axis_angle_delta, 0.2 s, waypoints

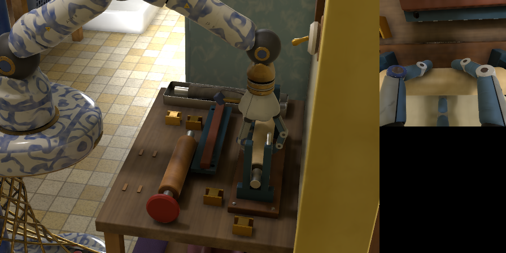R 629 21 72, 0 0 -100, 50 87 0, 48, tips 0 -30 145, 25 12 144, -33 19 147. Base. Camera 726 -1081 840, -19 82 -55, 97 22 0

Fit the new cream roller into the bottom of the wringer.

position: 0.0 0.0 -1.2; rotation: -0.05 -1.00 0.02 0.3; gripper: 3.4; thumb: 0.0 0.5 -0.1; index: -0.6 0.1 -0.2; middle: 1.3 -0.9 -0.4
